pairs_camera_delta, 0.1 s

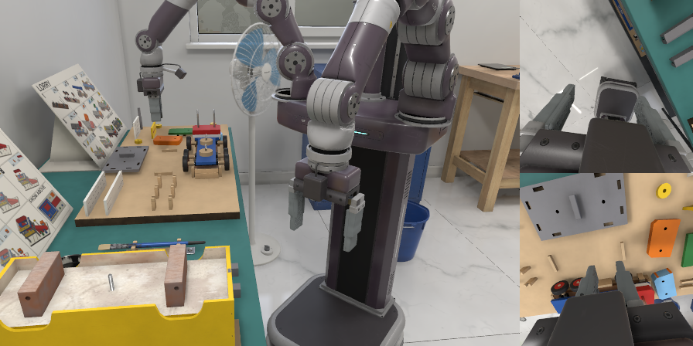R -320 -178 1233, 0 92 40, -11 -39 91, 30. L 107 99 677, -1 92 40, -79 -25 57, 94. Base. Camera 483, 1 -92 -40

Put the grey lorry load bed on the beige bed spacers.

R: position x=-42 y=+28 z=-16 rotation rx=-0.2 ry=-0.3 rz=+0.5 | L: position x=+0 y=+0 z=+0 | base forward=+0 left=+0 turn_left=+0.0
